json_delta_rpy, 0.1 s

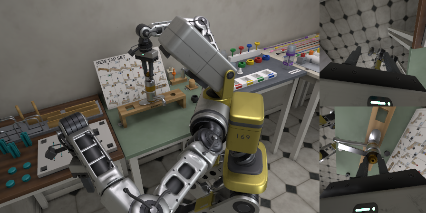R 408 -232 1041, 0 0 -100, 96 -28 0, 26. L 360 380 980, 0 0 -100, 29 -96 0, 65. Base. Camera -19 720 1535, 31 -77 -56, -94 -32 -8

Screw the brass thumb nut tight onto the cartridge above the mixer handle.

{"right": {"rotation": {"roll": 0.0, "pitch": 0.0, "yaw": 7.2}, "grip": 0.37}}
